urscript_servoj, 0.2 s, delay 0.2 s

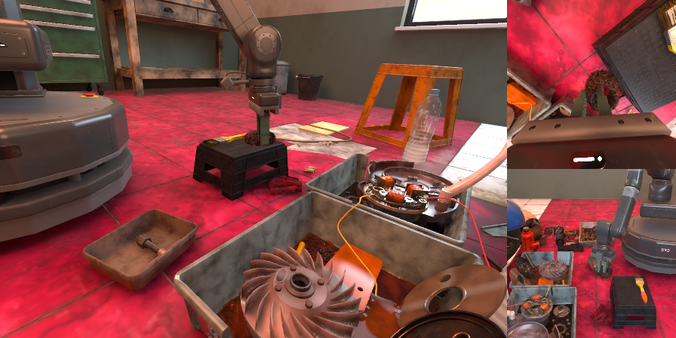R joints -71 80 62 0 33 -1, 321 562 189, 2 8 -100, -95 32 0, 18. Torso joints 24. Camera 855 171 378, -76 52 -39, 55 84 5
servoj([-1.2389, 1.3971, 1.0818, 0.0086, 0.5759, -0.0183])
rq_move(213)
set_torso([0.024])

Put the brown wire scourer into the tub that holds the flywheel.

servoj([-1.0823, 1.4570, 0.9551, -0.0356, 0.6499, 0.2690])
rq_move(226)
